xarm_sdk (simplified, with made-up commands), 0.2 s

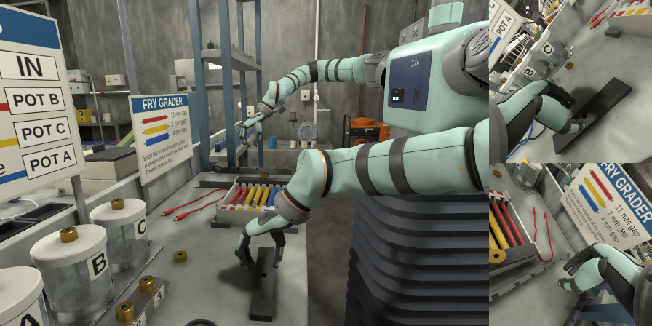R 488 -226 1043, 0 0 -100, 98 19 0, 16, tips 13 25 105, 18 53 105, 3 54 105. L 459 301 922, 0 -1 -100, -100 8 0, 33, tips 13 -17 105, 18 -62 106, 4 -62 106. Base. Camera 460 731 1229, 6 -96 -26, -100 -5 -4
right.set_servo_cartesian([487.6, -226.0, 1042.8, 179.8, 0.0, 100.8])
right.set_gripper_position(166)
right.move_thumb(12.7, 25.2, 104.8)
right.move_index(17.8, 53.3, 105.3)
right.move_middle(3.4, 53.7, 105.3)
left.set_servo_cartesian([459.3, 301.0, 922.5, 179.8, -0.5, -94.5])
left.set_gripper_position(347)
left.move_thumb(12.8, -16.6, 104.6)
left.move_index(17.8, -62.1, 105.7)
left.move_middle(3.5, -62.2, 105.5)
base.move(0.0, 0.0, 0.0)

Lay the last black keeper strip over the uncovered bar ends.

right.set_servo_cartesian([487.6, -226.1, 1042.7, 179.8, 0.0, 100.8])
right.set_gripper_position(168)
right.move_thumb(12.9, 25.0, 104.8)
right.move_middle(3.4, 53.8, 105.2)
left.set_servo_cartesian([459.0, 300.9, 915.0, 179.9, 0.0, -94.5])
left.set_gripper_position(372)
left.move_thumb(12.8, -14.6, 104.6)
left.move_index(17.8, -64.1, 105.7)
left.move_middle(3.6, -64.2, 105.5)
base.move(0.0, -0.1, 0.0)
